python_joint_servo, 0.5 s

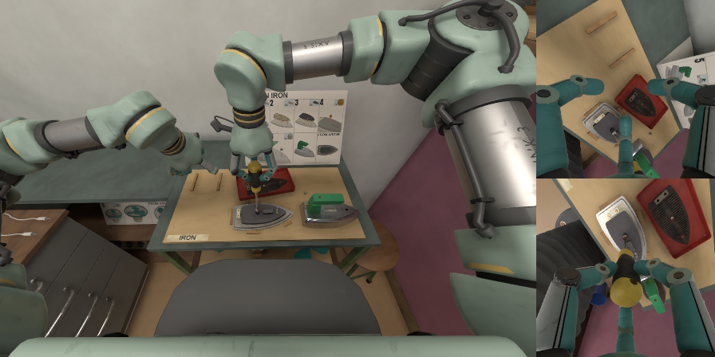R joints 114 8 -99 100 -97 98 -65, 420 34 228, 0 -1 -100, 55 -83 1, 25, tips 0 -20 145, 18 10 146, -18 11 146. L joints 92 49 -80 131 -147 112 45, 487 199 195, 48 -3 -88, 88 3 48, 57, tips 0 37 139, 32 -18 138, -32 -18 138. Torso joints 387. Base. Camera 106 1 560, 67 0 -75, 0 -100 0
right.servo_j([1.991, 0.148, -1.724, 1.746, -1.702, 1.712, -1.142])
right.gripper.move(0.025)
right.move_thumb(0.000, -0.020, 0.145)
right.move_index(0.018, 0.010, 0.146)
right.move_middle(-0.018, 0.011, 0.146)
left.servo_j([1.600, 0.852, -1.401, 2.282, -2.566, 1.953, 0.783])
left.gripper.move(0.057)
left.move_thumb(0.000, 0.037, 0.139)
left.move_index(0.032, -0.018, 0.138)
left.move_middle(-0.032, -0.018, 0.138)
torso.move(0.387)
base.move(0.000, 0.000, 0.000)

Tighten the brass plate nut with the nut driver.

right.servo_j([1.959, 0.152, -1.682, 1.743, -1.748, 1.761, 0.039])
right.gripper.move(0.010)
right.move_thumb(0.000, -0.001, 0.135)
right.move_index(-0.010, -0.004, 0.127)
right.move_middle(0.008, -0.003, 0.129)
left.gripper.move(0.058)
left.move_index(0.032, -0.018, 0.139)
